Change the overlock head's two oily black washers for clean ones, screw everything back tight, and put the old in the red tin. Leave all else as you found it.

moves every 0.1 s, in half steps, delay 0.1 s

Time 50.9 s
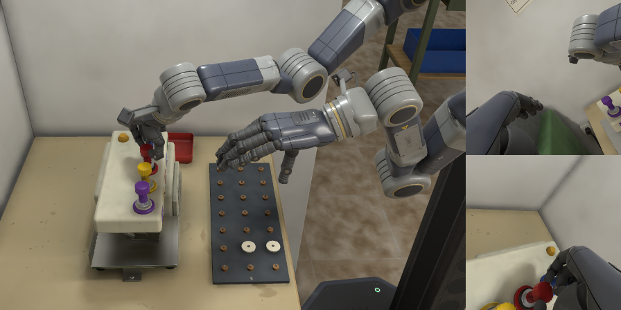C538 R460668465500600500437500577011t517527606i518565607m507543572r490540565l479539558e540634491 L512631411453588493587547513096t515512623i521394624m504394625r487393622l472396602e589661447

Ri501494498m500500497r500500497l501501498
R502498500500494500500t500506498m500500497r500500497l501501498
R502498502500484500500i501494498m500500497r500500497l501501498
R500498502500456500500m500500497r500500497l500500498
R500498502500420500500
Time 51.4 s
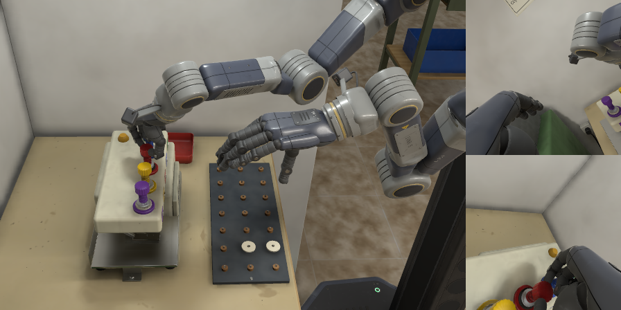C538 R460668465500600500429500570010t518528606i518564607m507543568r490540560l479540555e540636492 L512631411453588493587547513096t515512623i521394624m504394625r487393622l472396602e589661447

R500500502500400500500t500505498m500500497r500501497l500500498
R500500502500392500500e517546567
R500500502500390500500
R500500500500392500500t500504498m500501498r499501499l500501499
R500500500500392500500i501494498
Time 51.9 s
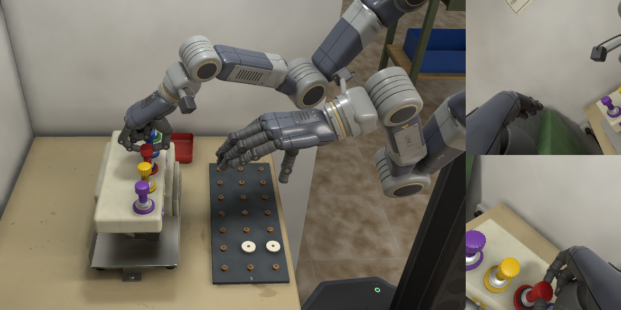C538 R460668465500600501402500480010t518529606i518565607m507543565r491541557l479540552e545649508 L512631411453588493587547513096t515512623i521394624m504394625r487393622l472396602e589661447

R502500500500390500500r499501499l500501499
R502498500498410500500t500502499i501497499
R502498500498444500500t499500500i500499500m500499501r501499500l500499500
Rt500498500i500501500r501499501
R504500500500506500500t499497501i499503500
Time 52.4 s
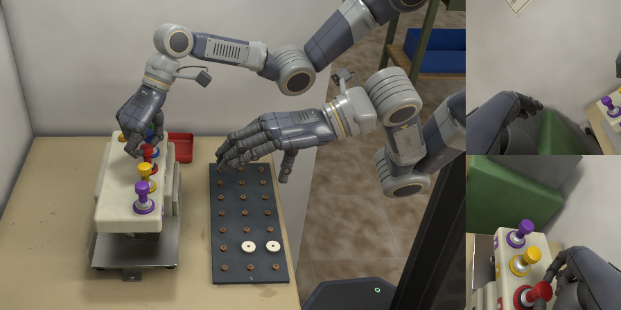C538 R459668465499600500443500418011t518528607i518565608m507544564r490541557l478541551e539644515 L512631411453588493587547513096t515512623i521394624m504394625r487393622l472396602e589661447

R504500502500540498500t499495501i499504500
R504500502500580498500t499497500
R502500502500602500500
R504498500502608500500t500500499m500500505r500499502l501499502
R504498498502610500500m500500506r499501505l501499505
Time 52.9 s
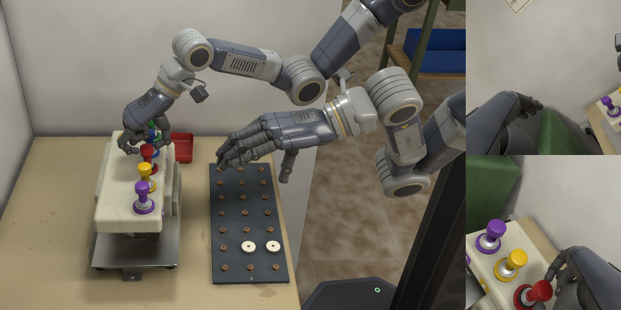C538 R460668466501600500403501477017t517524607i517569608m507543565r491540558l478540552e545649510 L512631411453588493587547513096t515512623i521394624m504394625r487393622l472396602e589661447

R502498498502610502500m500500506r499500505
R502498500502610502500t501505500i501495500m500500506r499500507l500500506
R502496500502610500500
R504496500502590500500t500505500r500500503
R504496500502556502500t500499499i500499499
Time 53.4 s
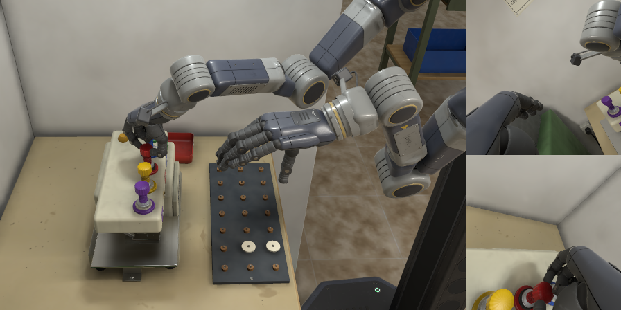C538 R460668465500600500427500569012t517527607i518565608m507543574r490540566l478539559e541637493 L512631411453588493587547513096t515512623i521394624m504394625r487393622l472396602e589661447

R504498502t500501498i500498498m500500499r500500499l500500499
R504498504500494500500t500504498i500495497m500500497r500500497l501500497
R502498504500458500500
R500498502500420500500t500506499i501494498m500500497r500500497
R502498502500418500500t500502499i500497499m500500499r500500499
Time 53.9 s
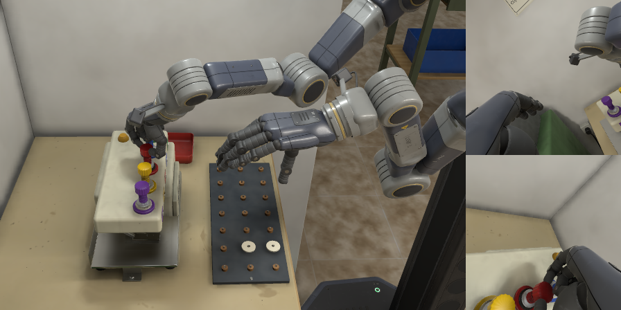C538 R460668465500600500419500559011t517528606i518565607m507543571r490540563l479539557e541638494 L512631411453588493587547513096t515512623i521394624m504394625r487393622l472396602e589661447

R502498502500446500500t500499500i500501500m500500502r500500502l499500501
Rt499497500i500502500r500500502
R502498502500506500500t499496501i500503499
R502500502500540500500t499503500i500497500m500501502r500500501l501500502
R504500500500580500500t500507499i500494499m500500499r500501499l501500500
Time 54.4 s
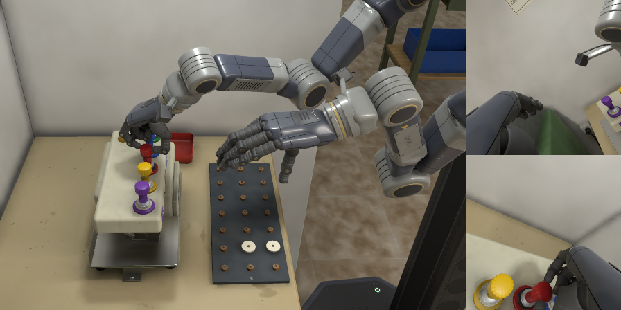C538 R460668466500600500409500542015t517525607i517567607m507543573r490540565l478539558e544644499 L512631411453588493587547513096t515512623i521394624m504394625r487393622l472396602e589661447

R504498498500584500500t501509497i501492498m500500497r500500497l501501498
R502496498500556502500
R502496500m500500497r500500497l501501498
R502496500500494500500m500500497r500500497l501501498
R500496502500468500500m500500497l500500498
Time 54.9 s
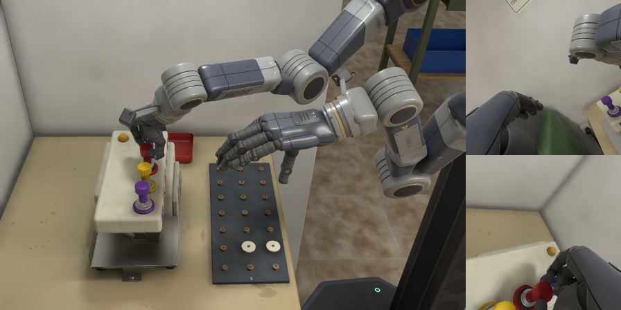C538 R460668465500600501434500575011t517528606i518565608m507543570r490540561l479540556e540635491 L512631411453588493587547513096t515512623i521394624m504394625r487393622l472396602e589661447

R500496500500444500500m500500497r500500497l500500498e511542543
R500496500500428500500
R498498500498420500500t500506498m500500497r500501497l500501498
R500498500498418500500t500505498l500501498
R500496498500416500500i501495498m500501498
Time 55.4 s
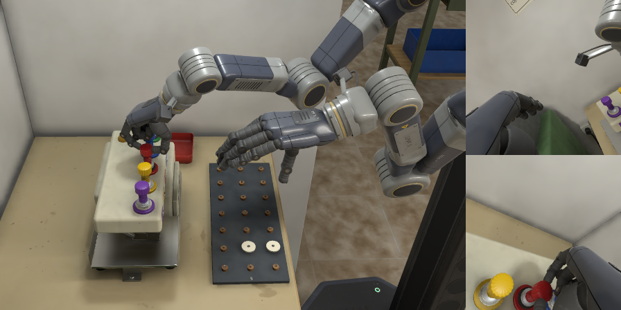C538 R460668466500600500403500524011t518528607i517565608m507543565r490541558l478541553e544646502 L512631411453588493587547513096t515512623i521394624m504394625r487393622l472396602e589661447

R500496498500418500500t500504498i501496498m500501498r500501499l500500499
R502496498500420502500t500502499i501497499m500501500r499502500
R502496498500422502500m500500501r500501501l501500501
R502496498500424500500m500500503r500500502l501499502
R502498500500432500500
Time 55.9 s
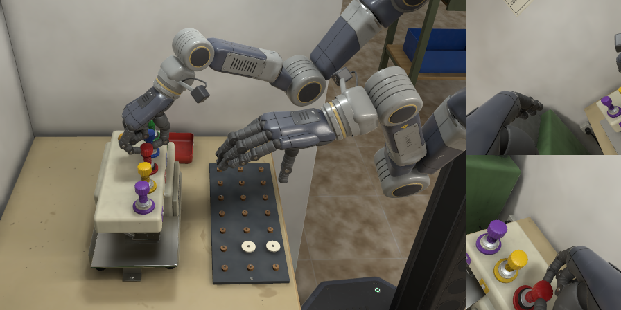C538 R460668465500600501418500443011t518528607i518565608m507544565r490542558l479541552e543648513 L512631411453588493587547513096t515512623i521394624m504394625r487393622l472396602e589661447

R502498500500440500500t500503499i500496498m500500501
R502498500500452498500t500504499i500495498m500500499r500501499l500500499
R502496500498468500500t500504498i501495497m500500498
R504496502500482500500t500505498i501494497r499501498l500501498
R504496502t500504499i501495498m500501498
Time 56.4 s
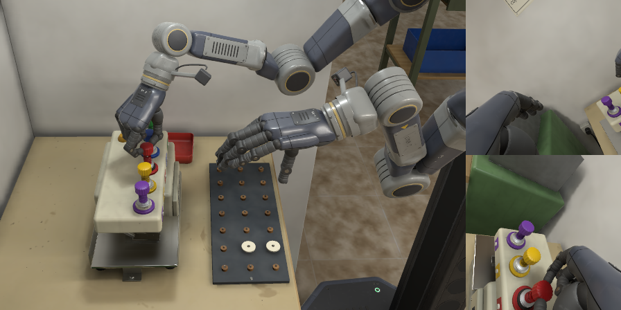C538 R459667465500600500445500416011t517528607i518565607m507544564r490543557l478541552e538643515 L512631411453588493587547513096t515512623i521394624m504394625r487393622l472396602e589661447

Rt500502499i500497499m500500499
Rm500500501r500500501l500500501
Rm500499502r500499502
Rm500500503l501499502
hold
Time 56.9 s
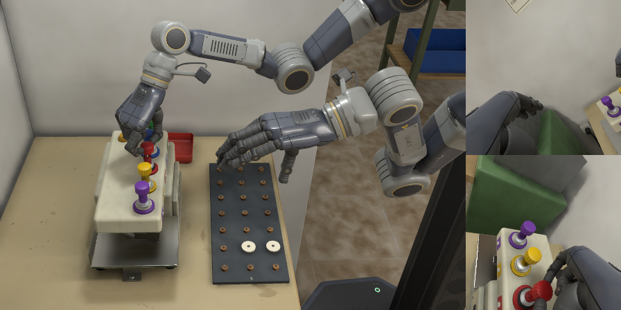C538 R460667465500600500446500416011t517528607i517565608m507544565r490542558l478541552e538643515 L512631411453588493587547513096t515512623i521394624m504394625r487393622l472396602e589661447

hold
hold
R504498498
hold
R502500500
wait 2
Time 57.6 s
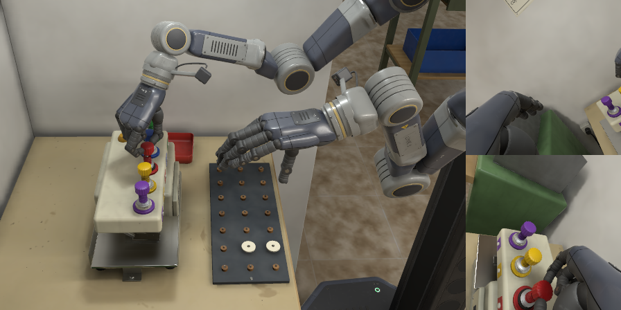C538 R460667465500600500446500416011t517528606i517565608m507545567r490542559l479540553e538643515 L512631411453588493587547513096t515512623i521394624m504394625r487393622l472396602e589661447

R502490500
R502478500
R504470500
R510466497
R527470490500504500500
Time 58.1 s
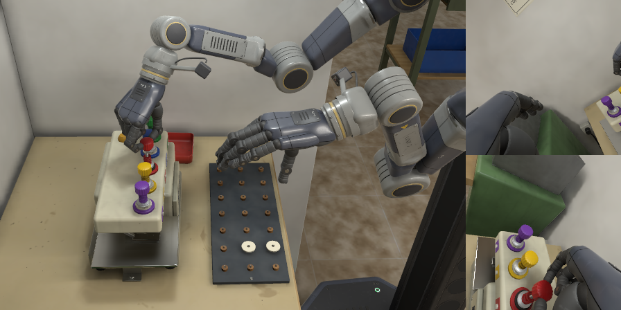C538 R460663465500600500446500416011t517528606i517565608m507545567r490542559l479540553e537642515 L512631411453588493587547513096t515512623i521394624m504394625r487393622l472396602e589661447

R545476483500506500500
R566484475500508500500
R580490468500512500500i501496498
R592498463500514500500t499503499i501495498m500500499
R595506461500514500500t499504499i501495497m500500498r500501499l500501499
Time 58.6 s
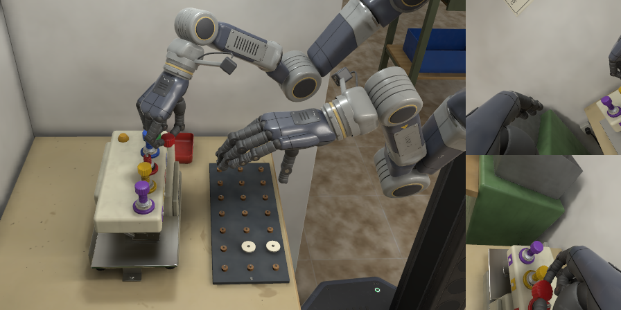C538 R476658458499600500439500421011t517528606i518565608m507545567r490542559l479540553e546651513 L512631411453588493587547513096t515512623i521394624m504394625r487393622l472396602e589661447

R590522464500516498500i501494497m500500497r500501498l500501498
R578540468500516498500t500505498
R564560475500516500500t501506498i501493497r500501498
R551578480500518500500
R535592487500518500500t501505498i501494497m500501499
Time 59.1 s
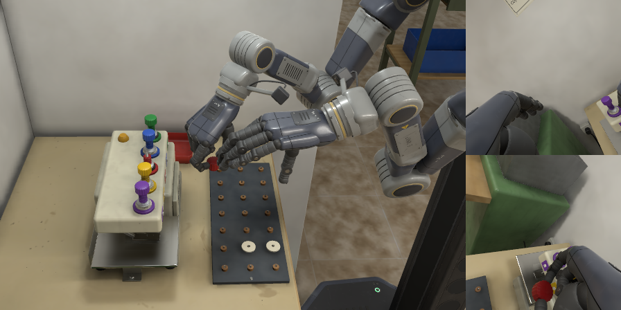C538 R496667450500600500428500430011t517528607i518565607m507545564r490543557l478541552e560660513 L512631411453588493587547513096t515512623i521394624m504394625r487393622l472396602e589661447

R524600492500518500500t500503499i501496498
R512602497500518500500t500502500i501497499m500500501r500499501l501500501
R506602500500516500500t500502499m500499502r500499502
R502596500500514500500m500499503l501499502
R502586500500512502500t500503498i500496498
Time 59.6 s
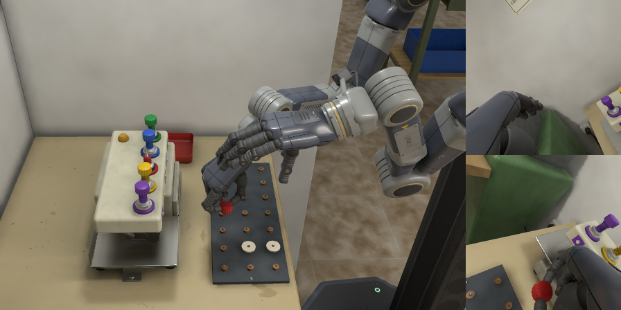C538 R502697448500600500417500445012t517528607i518565607m507545564r490542558l479541552e576667517 L512631411453588493587547513096t515512623i521394624m504394625r487393622l472396602e589661447

R502572502498510502500t500504499i500495498m499500500l500499500
R502558502498508500500m500500498r500501499l500501499
R502540500r500501498
R502526500t500502499i500497498m500500499r500500499
R502512502m500500501r500499501l500500501
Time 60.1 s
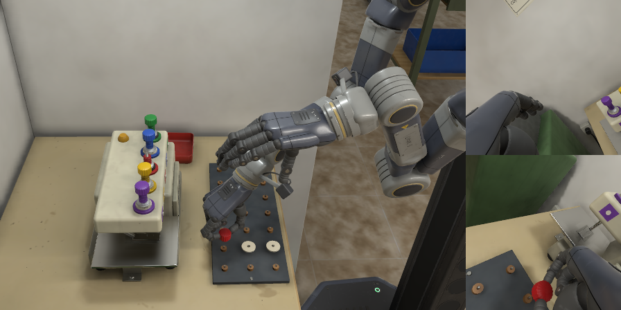C538 R502714448500600500413500451011t517528607i518565607m507544564r490543557l478541552e579667518 L512631411453588493587547513096t515512623i521394624m504394625r487393622l472396602e589661447

Rm500500502
R502498502500502502500m500500502
hold
R502498500500500500500
hold
